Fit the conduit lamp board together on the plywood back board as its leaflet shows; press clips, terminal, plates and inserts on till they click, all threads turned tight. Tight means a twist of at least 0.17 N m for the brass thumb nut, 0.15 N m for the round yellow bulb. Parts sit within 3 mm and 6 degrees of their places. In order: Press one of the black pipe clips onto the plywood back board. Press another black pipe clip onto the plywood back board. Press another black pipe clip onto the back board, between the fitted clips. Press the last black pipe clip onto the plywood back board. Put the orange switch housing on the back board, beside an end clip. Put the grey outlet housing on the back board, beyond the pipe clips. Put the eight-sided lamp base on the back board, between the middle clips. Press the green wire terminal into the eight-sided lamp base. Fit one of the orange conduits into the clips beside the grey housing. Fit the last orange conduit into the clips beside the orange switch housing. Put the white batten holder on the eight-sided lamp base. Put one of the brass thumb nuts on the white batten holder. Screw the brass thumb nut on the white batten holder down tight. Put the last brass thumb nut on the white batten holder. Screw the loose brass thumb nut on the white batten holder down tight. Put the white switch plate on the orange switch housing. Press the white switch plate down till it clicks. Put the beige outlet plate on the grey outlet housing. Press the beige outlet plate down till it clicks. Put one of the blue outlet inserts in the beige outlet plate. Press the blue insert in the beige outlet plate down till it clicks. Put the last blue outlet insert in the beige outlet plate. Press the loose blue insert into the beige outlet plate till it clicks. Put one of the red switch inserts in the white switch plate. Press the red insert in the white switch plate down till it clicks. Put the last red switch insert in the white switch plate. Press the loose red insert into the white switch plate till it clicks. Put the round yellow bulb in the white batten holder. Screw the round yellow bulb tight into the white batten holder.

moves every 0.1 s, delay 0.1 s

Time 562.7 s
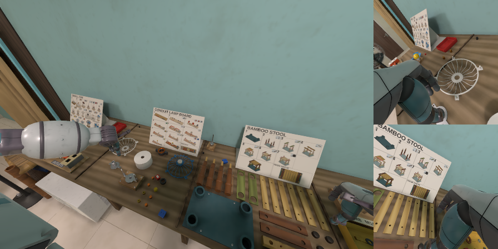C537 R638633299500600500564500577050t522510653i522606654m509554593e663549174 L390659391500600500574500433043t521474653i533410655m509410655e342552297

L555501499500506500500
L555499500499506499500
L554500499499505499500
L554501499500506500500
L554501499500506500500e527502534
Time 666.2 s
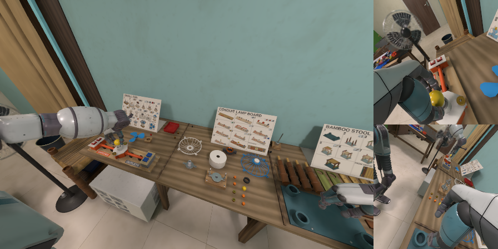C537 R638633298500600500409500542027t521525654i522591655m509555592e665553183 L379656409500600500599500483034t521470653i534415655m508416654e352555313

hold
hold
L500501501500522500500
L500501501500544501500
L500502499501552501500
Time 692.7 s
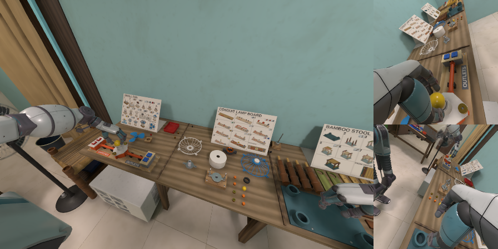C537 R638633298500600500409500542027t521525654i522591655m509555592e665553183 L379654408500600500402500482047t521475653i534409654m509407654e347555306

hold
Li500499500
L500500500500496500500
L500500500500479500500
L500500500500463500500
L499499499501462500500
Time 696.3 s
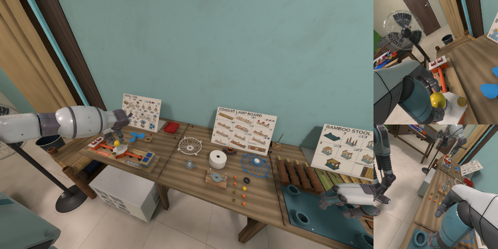C537 R638633298500600500409500542027t521525654i522591655m509555592e665553183 L379654409500600501599500483037t522471653i534414654m509414654e352554313

Lt500496500
Lt500498500i499502500m500503500
L500500500500513500500t500494499i499506499m500506499
L499500500500532500500
L499500499500542500500t501494499
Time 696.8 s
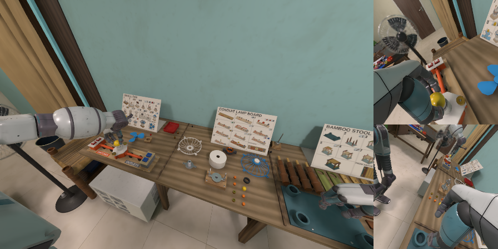C537 R638633298500600500409500542027t521525654i522591655m509555592e665553182 L379654409499600500592501462034t521469653i534415654m509414654e348553308

L499500498500544500500t501492498
L500500499501545499500t500490498i499505499m500504499
L500500499501545499500t500489498i499506499
L499499499501542499500t500489497m500505498
L499500499501538499500
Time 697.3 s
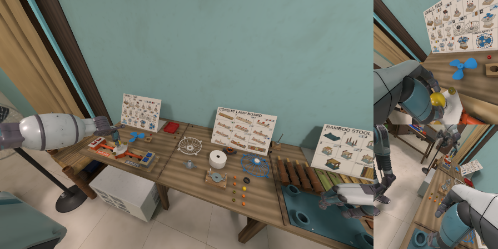C537 R638633298500600500409500542027t521525654i522591655m509555592e665553183 L379655408499600499542500409033t522468653i534415654m509414654e340551294

L499500499501532499500t500487497i499508498m500507498
L499499500501518499500
L500499500
L500499500500501499500
hold
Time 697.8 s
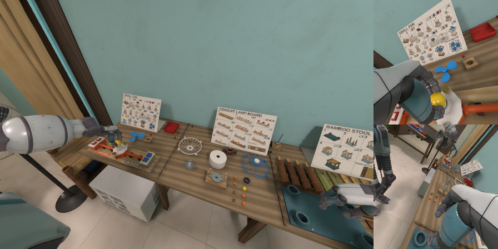C537 R638633298500600500409500542027t521525654i522591655m509555592e665553183 L379655408500600500506500400032t523468653i534415654m509415654e337549287

Lt497487497
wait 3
L501499500
hold
hold
L500499499500502500500
L500499499500510500500
L500499499500518500500
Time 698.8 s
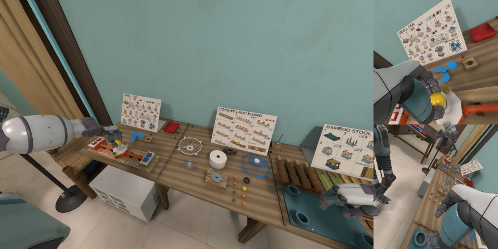C537 R638633298500600500409500542027t521525654i522591655m509555592e665553183 L379655408500600500503500400032t523468653i534416654m508415654e337549287

L500499499500521500500
L499499500500519500500t496487497
L500499500500512500500
hold
hold
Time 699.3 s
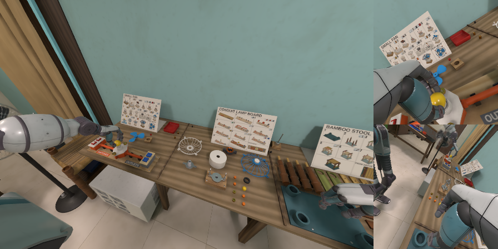C537 R638633298500600500409500542027t521525654i522591655m509555592e665553183 L379654408500600500475500403032t524468653i533416654m508415654e337549287

L500500500500509500500
L500500500500518500500
L499500500500521500500t494487497i500507499
L499500500500520500500
L499501500500513500500
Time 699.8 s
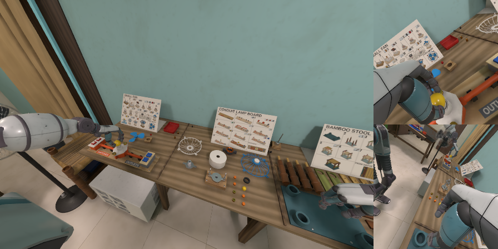C537 R638633298500600500409500542027t521525654i522591655m509555592e665553183 L379654408500600500455500410031t524468653i534417654m508415654e337550288

L499501500
Lt492488496i499504499
hold
L499502500499502500500t491486496m501508498
L498502500499511501500t492485496i499505499
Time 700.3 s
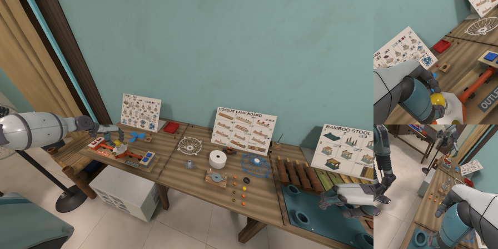C537 R638633298500600500409500542027t521525654i522591655m509555592e665553183 L379654408500600501446501416030t524467653i534418654m508415654e338550289

L498503500499521501500t491485496
L498503500499526501500
L498504500499528500500i500505499
L499505501499529500500m500509497e513504525
L499505501499528500500
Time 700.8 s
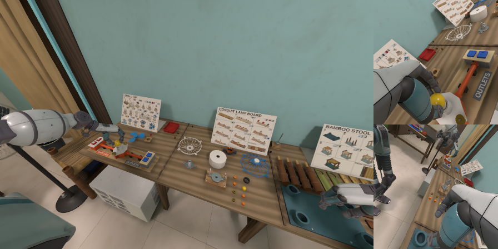C537 R638633298500600500409500542027t521525654i522591655m509555592e665553183 L379654408500600501417501444029t521466652i534418654m509415654e342552297

L499505502499519500500
L500506501498508500500
hold
hold
Lt493489497i499503499m500507498
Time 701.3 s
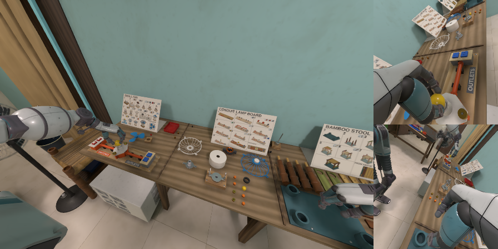C537 R638633298500600500409500542027t521525654i522591655m509555592e665553184 L379654409501600500407501463028t524466653i534420654m509415654e344553302

Lt497495499i500501500m500503499
Lt500501500i500499500m500499500
hold
Lt499501500i500499500m500499500
Li500499500m500499500
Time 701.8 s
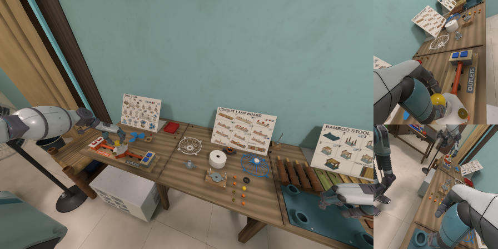C537 R638633298500600500409500542027t521525654i522591655m509555592e665553184 L379654409501600500407501463032t526468653i534418654m508414654e344553302

Lt498501500i500498500m500497500
Lt497506500i500492500m500493500
Lt496511500i499486500m500490500
Lt496515500i499486500m501491500
Lt498508500i499493500
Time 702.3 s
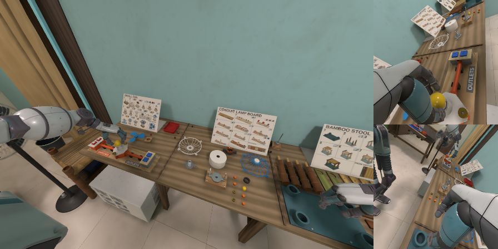C537 R638633298500600500409500542027t521525654i522591655m509555592e665553183 L379655408501600500407501464050t523477653i534407654m508406654e345553302

Lt499502500m500499500
L500499499
L500491499500500501500
L500480500
L507473495
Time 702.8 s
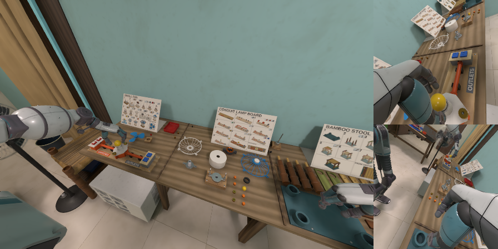C537 R638633298500600500409500542027t521525654i522591655m509555592e665553183 L379651408500600500407500464058t521481653i533403654m509403654e344552300

L516471488500498500500
L529478481500497500500
L539486474500497499500
L545491471500497499500
L545492471500497499500
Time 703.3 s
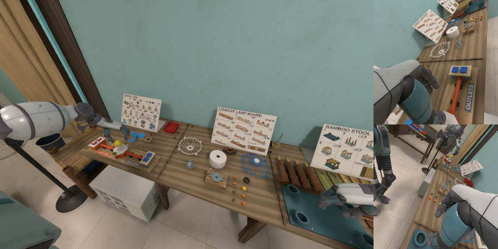C537 R638633298500600500409500542027t521525654i522591655m509555592e665553183 L393640399500600500408500460058t521481653i533403654m509403654e339549292

L545492471500497499500
L545492471500497499500
L545492470499497499500
L545492470499497499500
L545492471500497499500e498501495
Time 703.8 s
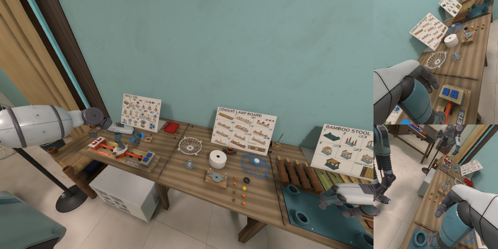C537 R638633298500600500409500542027t521525654i522591655m509555592e665553183 L418636383499600500411499454058t521481653i533403654m509403654e336547284

L544493472500497499500e500502498
L536494476500498499500e501501500
L526492484500498499500
L514498490
L505501496
